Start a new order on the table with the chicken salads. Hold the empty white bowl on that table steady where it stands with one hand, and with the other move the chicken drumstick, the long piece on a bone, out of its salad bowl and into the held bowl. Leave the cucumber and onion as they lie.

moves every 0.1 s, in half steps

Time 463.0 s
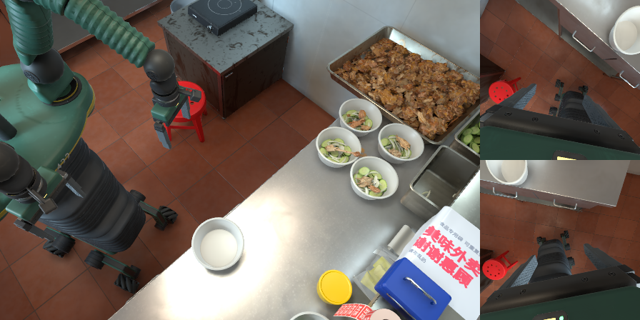C561 R395697321500600500460500408110e325595336 L455709393500600500461500408110e391602416

R498498501 L498498501
B502502498
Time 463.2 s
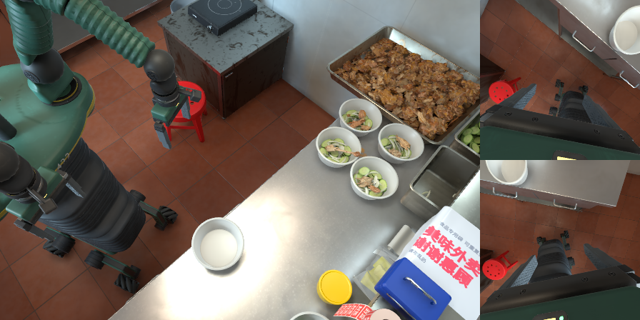C561 R395697321500600500460500408110e325595335 L455709393500600500461500408110e391602416

L497496499 B506508492
B511516484
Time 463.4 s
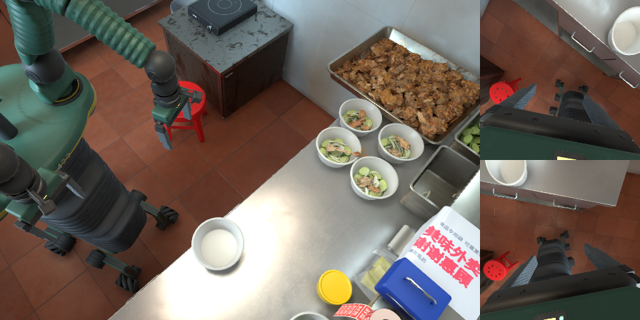C561 R395697320500600500459500409110e326595336 L457709391500600500459500409110e393602416

B517524476
L507502510 B523531470
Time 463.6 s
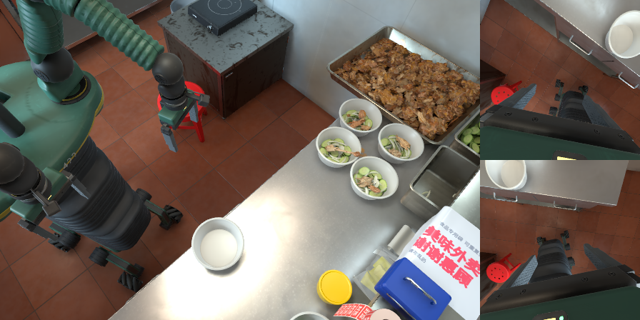C561 R397697321500600500456501410110e330595339 L461709390500600500457500410110e399602417

B528537463
B533542457
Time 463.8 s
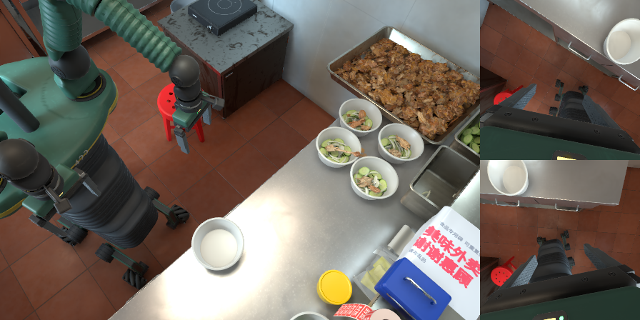C561 R405697323500600500450500414110e336595344 L473709388500600500450500413110e409602418

B536547453
B538550450
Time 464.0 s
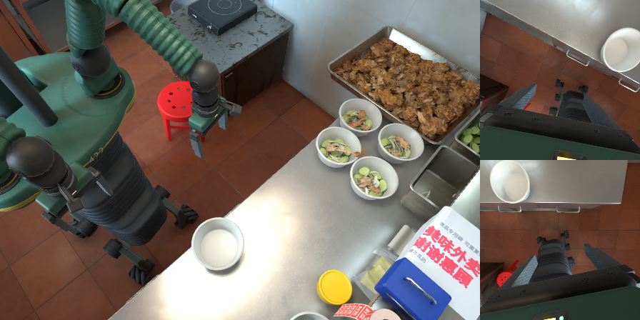C561 R410697324500600500445500417110e344595350 L482709385500600500446500416110e423602418

B540551448
B542552446
